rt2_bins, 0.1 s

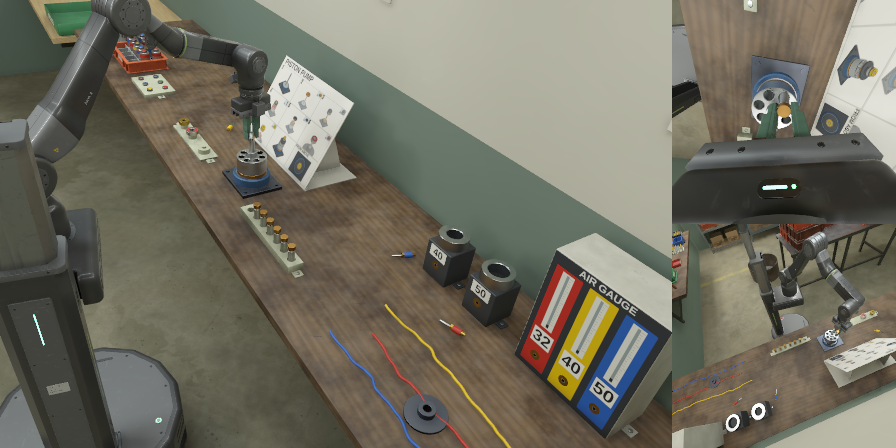R 283 -586 146, 0 0 -100, 42 -91 0, 19. Base. Camera -1176 -236 911, 74 -33 -58, -35 -93 8

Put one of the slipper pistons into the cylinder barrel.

0 128 128 127 128 128 128 180 128 128 128
